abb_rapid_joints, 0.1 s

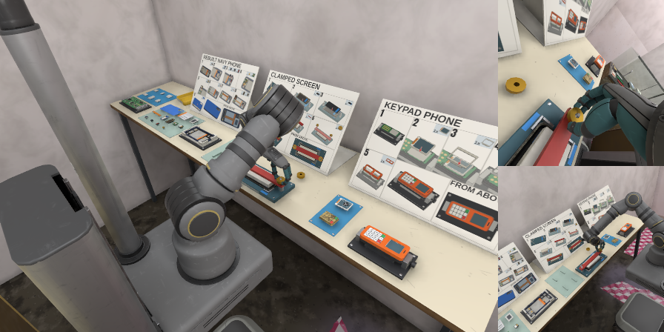R joints 16 54 59 103 112 -92 -18, 426 101 64, 0 1 -100, -3 -100 -1, 23, tips 12 21 104, 20 57 105, 5 57 105. Torso joints 565. Base. Camera -132 -418 680, 51 62 -59, 72 -68 -9
MoveAbsJ [15.7,54.4,58.7,102.6,111.6,-91.8,-18.3], vmax, fine, tool0;
g_MoveTo 23.3;
Set_thumb [11.9,20.7,104.1];
Set_index [20.1,56.6,105.4];
Set_middle [5.1,56.6,105.0];
Set_torso [564.8];
Set_base [0.0,0.0,0.0];

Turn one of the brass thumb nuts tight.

MoveAbsJ [13.3,60.4,56.0,87.8,126.4,-99.2,0.7], vmax, fine, tool0;
g_MoveTo 7.5;
Set_thumb [15.9,32.7,101.1];
Set_index [19.1,49.6,103.4];
Set_middle [5.1,49.6,103.0];
Set_base [0.0,-0.1,0.0];
